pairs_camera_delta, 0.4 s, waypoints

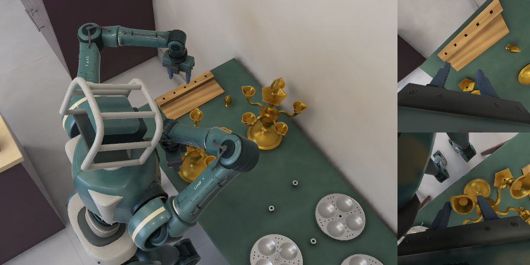R -80 93 1612, 5 47 88, -18 -87 47, 59. L -74 -211 1840, 1 52 85, 94 28 -18, 59. Base. Camera 2403, 0 -52 -86

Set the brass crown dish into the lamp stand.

R: position x=+33 y=+1 z=-37 | L: position x=-4 y=+58 z=+2 rotation rx=-8.4 ry=-8.6 rz=-11.0 grip=-23 | base forward=+0 left=+0 turn_left=+0.0
